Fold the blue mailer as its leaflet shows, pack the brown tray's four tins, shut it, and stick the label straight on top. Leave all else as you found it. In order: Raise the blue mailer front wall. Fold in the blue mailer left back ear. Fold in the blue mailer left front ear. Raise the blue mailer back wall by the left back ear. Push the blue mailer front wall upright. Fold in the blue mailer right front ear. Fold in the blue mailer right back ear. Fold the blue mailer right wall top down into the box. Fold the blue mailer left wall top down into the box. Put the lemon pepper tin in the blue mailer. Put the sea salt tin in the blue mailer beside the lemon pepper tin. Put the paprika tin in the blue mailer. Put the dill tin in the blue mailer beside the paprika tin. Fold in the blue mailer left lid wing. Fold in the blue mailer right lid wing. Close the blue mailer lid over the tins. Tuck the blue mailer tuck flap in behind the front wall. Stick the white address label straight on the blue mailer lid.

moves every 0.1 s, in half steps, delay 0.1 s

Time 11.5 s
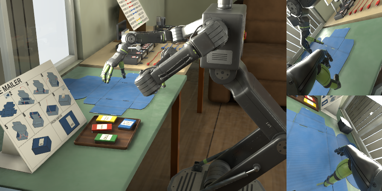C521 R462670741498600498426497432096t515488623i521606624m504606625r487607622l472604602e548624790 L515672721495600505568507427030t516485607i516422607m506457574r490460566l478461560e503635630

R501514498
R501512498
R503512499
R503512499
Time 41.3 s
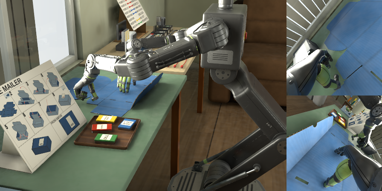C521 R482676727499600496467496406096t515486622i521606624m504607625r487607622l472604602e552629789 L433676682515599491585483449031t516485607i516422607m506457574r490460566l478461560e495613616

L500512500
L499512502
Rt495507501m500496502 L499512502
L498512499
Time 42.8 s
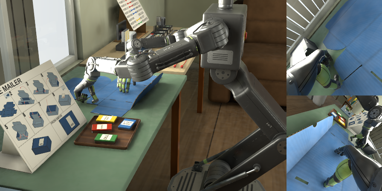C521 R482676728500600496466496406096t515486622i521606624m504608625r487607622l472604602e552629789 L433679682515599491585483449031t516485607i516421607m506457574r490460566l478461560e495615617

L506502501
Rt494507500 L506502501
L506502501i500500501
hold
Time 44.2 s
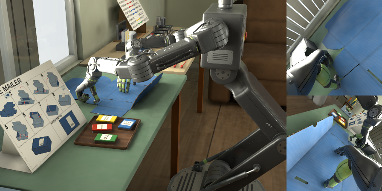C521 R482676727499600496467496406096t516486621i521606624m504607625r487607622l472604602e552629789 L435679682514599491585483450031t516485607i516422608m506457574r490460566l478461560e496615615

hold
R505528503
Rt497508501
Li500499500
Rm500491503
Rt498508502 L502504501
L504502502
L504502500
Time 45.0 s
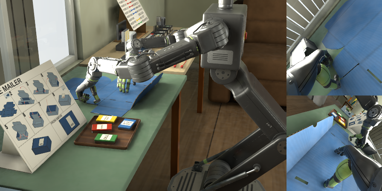C521 R482676727499600496467496406096t515486621i521606624m504607625r487607622l472604602e552629789 L435679682514599491585483450031t516485607i516422607m506457574r490460566l478461560e496615615

Rm500491502 Li500500501
hold
Rt497508501
Rt497507501 L500504500
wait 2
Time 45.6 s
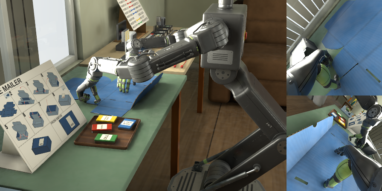C521 R482676727499600496467496406096t515485621i521606624m504607625r487607622l472604602e552629789 L436679683514599491585483449031t516485607i516422608m506457574r490460566l478461560e496615615

Li499500502
hold
hold
hold
hold
Li500499501
hold
hold
Rm500491501 Li500499500
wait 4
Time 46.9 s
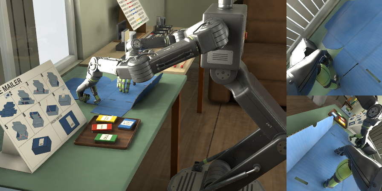C521 R482676727499600496467496406096t515485621i521606624m504607625r487607622l472604602e552629789 L436679683514599491585483449031t516485607i516421607m506457574r490460566l478461560e496615615

Rm500490503
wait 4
Li499500502
hold
hold
Li500499501
hold
L503504499
L504504500
hold
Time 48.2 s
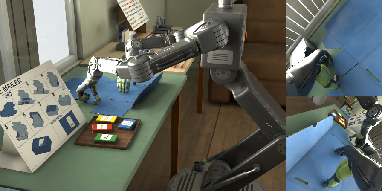C521 R482676727499600496467496406096t515485621i521606624m504607625r487607622l472604602e552629789 L436679683514599491585483450031t516485607i516421608m506457574r490460566l478461560e496615615

L504504500
hold
L504506500
hold
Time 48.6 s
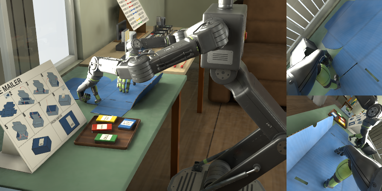C521 R482676727499600496467496406096t515485621i521606624m504607625r487607622l472604602e552629789 L436679683514599491585483450031t516485607i516421608m506457574r490460566l478461560e496615614

Rm500489502 L504506500i500501501
hold
Li500502500
L504506500
hold
Li500503500
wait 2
L503504499i500504501
L501502498500502496500
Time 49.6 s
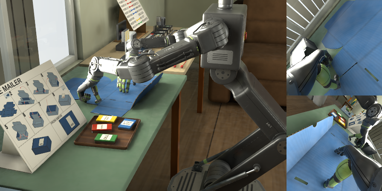C521 R482676727499600496467496406096t515485621i521606624m504606625r487607622l472604602e552629789 L437679682514599491585484450032t516485607i516420607m506457574r490460566l478461560e496615614

Rm500489503 L504500497i500505500
L505494498
L504486502i501505499
L504478506i501506499
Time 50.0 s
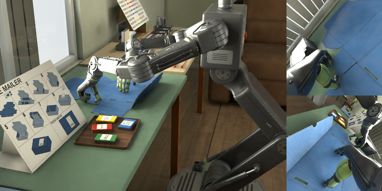C521 R481676727499600496467496406096t516485621i521606624m504606625r487607622l472604602e552629789 L437678682516598491584482449032t516485607i515419609m506457574r490460566l478461560e496615614

L508472511
L508468515i501506499
L510468520i501507498
Rm499490502 L511470523
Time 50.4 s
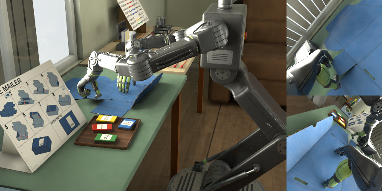C521 R481676727499600495467495406096t516485621i521606624m504606626r487607622l472604602e552629789 L437672683516598491585482450032t516485607i515420609m506457574r490460566l478461560e495613614

L510474525i501507498
L511480523i501507498
L509488518
Rm499491502
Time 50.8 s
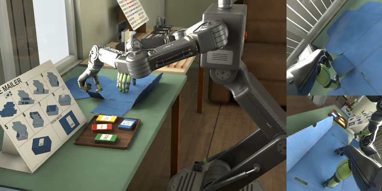C521 R481676727499600495467495406096t515485621i521606624m504606626r487607622l472604602e552629789 L438667687515598491585482450031t516485607i516422607m506457574r490460566l478461560e494611615

L506500505
Rm499491501
hold
hold
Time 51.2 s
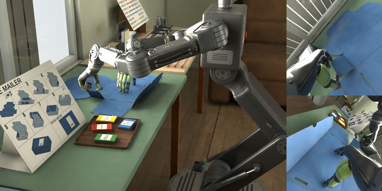C521 R481676727499600496467496406096t515485621i521606624m504606625r487607622l472604602e552629789 L438666687515598491585482450031t516485607i516422607m506457574r490460566l478461560e494610616

L489500508497488496500
L478504514495476491500
L476518509494474490500i500501500
Rm500491503 L484534497495474491500i499496501
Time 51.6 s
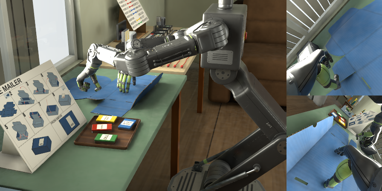C521 R482676727499600496467496406096t515485621i521606624m504606625r487607622l472604602e552629789 L436667689521597491589478460028t516485607i517427606m506457574r490460566l478461560e493610620

L491538491495472491500i499495501
L495534496497470492500
L503528499499470493500
L508522502498470495500
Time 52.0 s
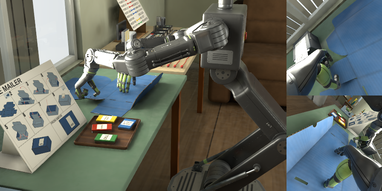C521 R482676727499600496467496406096t515486621i521606624m504606625r487607622l472604602e552629789 L434675688529596494593471480031t516485607i516422607m506457574r490460566l478461560e493613627

L515510501498478495500
L523502498500486491500
L527496495500488491500
L528492498498488490500
